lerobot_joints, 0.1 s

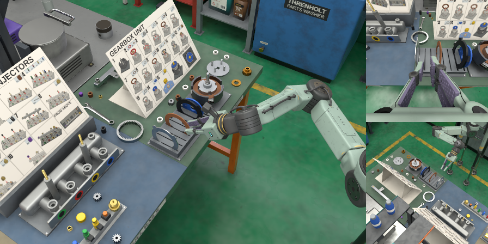R joints 48 90 -68 123 54 -93 -112, 790 70 144, 77 -1 -64, -1 -100 0, 15. Torso joints 608. Base. Camera 378 768 1143, 35 -54 -77, -85 -53 -1
{"j1.pos": 48.5, "j2.pos": 89.8, "j3.pos": -67.6, "j4.pos": 122.9, "j5.pos": 54.0, "j6.pos": -92.8, "j7.pos": -112.5, "grip.pos": 13, "t1.pos": 607.9, "forward.pos": 0.0, "left.pos": 0.0, "turn_left.pos": 0.0}

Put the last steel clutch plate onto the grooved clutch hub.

{"j1.pos": 45.1, "j2.pos": 89.7, "j3.pos": -69.9, "j4.pos": 120.6, "j5.pos": 51.7, "j6.pos": -92.2, "j7.pos": -111.1, "grip.pos": 12, "t1.pos": 607.9, "forward.pos": -0.1, "left.pos": 0.0, "turn_left.pos": 0.0}
